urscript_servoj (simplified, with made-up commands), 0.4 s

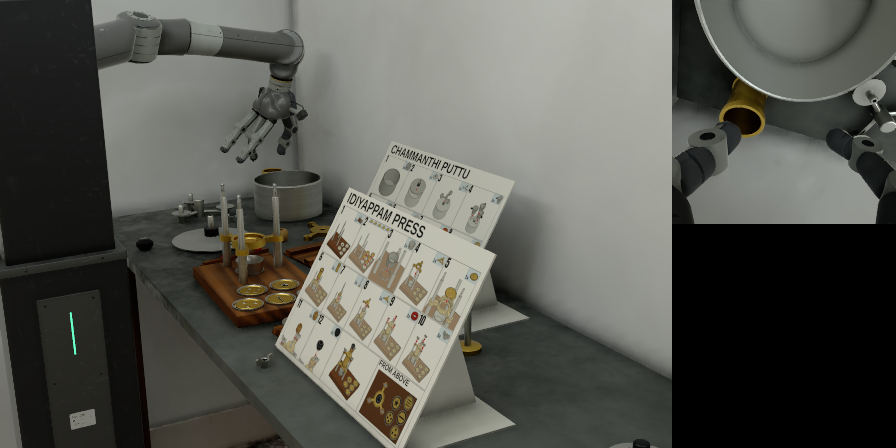R joints 43 84 -71 48 56 104 127, 443 -645 936, 27 11 -96, -34 94 2, 74, tips 0 -50 176, 30 123 159, 0 48 178, -30 124 157. Torso joints 845. Base. Camera -1766 257 1437, 86 -43 -29, -45 -89 -3
servoj([0.7426, 1.4663, -1.2335, 0.8450, 0.9705, 1.8207, 2.2225])
rq_move(131)
set_thumb([0.000, -0.050, 0.176])
set_index([0.030, 0.123, 0.159])
set_middle([0.000, 0.048, 0.178])
set_ring([-0.030, 0.124, 0.157])
set_torso([0.845])
set_base([0.000, 0.000, 0.0000])

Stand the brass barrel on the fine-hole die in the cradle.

servoj([0.7084, 1.5227, -1.3020, 0.8063, 1.2121, 1.6349, 2.7411])
rq_move(132)
set_thumb([0.000, -0.049, 0.176])
set_index([0.030, 0.126, 0.156])
set_middle([0.000, 0.047, 0.179])
set_torso([0.843])
set_base([0.000, 0.000, -0.0004])
